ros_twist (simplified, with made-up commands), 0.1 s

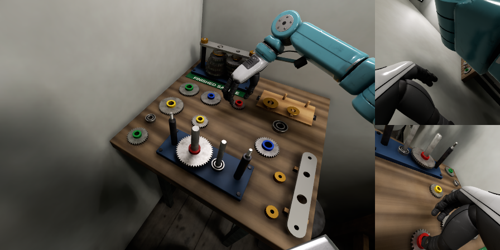R 558 -306 51, -1 1 -100, -4 100 1, 42, tips 15 18 124, 24 75 125, 7 75 126. L 151 360 206, 42 -23 -88, -77 42 -48, 96, tips 15 12 123, 21 -106 124, 4 -106 125. Base. Head -16 50. Camera 178 -21 433, 62 -18 -76, -27 -96 0

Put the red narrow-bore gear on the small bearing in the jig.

right_twist: {linear: {x: 0.022, y: -0.037, z: -0.039}, angular: {x: 0.00, y: 0.00, z: 0.00}}
right_gripper: {position: 0.042}
right_thumb: {thumb_x: 0.000, thumb_y: 0.000, thumb_z: 0.000}
right_index: {index_x: 0.000, index_y: 0.000, index_z: 0.000}
right_middle: {middle_x: 0.000, middle_y: 0.000, middle_z: 0.000}
left_twist: {linear: {x: 0.000, y: 0.000, z: 0.000}, angular: {x: 0.00, y: 0.00, z: 0.00}}
left_gripper: {position: 0.096}
left_thumb: {thumb_x: 0.000, thumb_y: 0.000, thumb_z: 0.000}
left_index: {index_x: 0.000, index_y: 0.000, index_z: 0.000}
left_middle: {middle_x: 0.000, middle_y: 0.000, middle_z: 0.000}
cmd_vel: {linear: {x: 0.000, y: 0.000}, angular: {z: 0.00}}
head: {pan: 0.00, tilt: 0.00}
